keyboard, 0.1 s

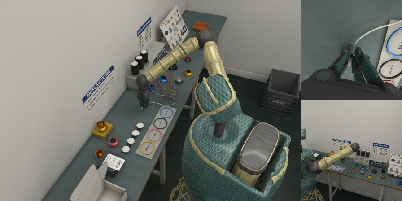R -103 1268 1163, 0 100 0, 76 0 -65, 11. Base. Camera 1322, -3 72 69, 100 5 0

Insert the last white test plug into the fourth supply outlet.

> d5 r27 w6 e2 x11
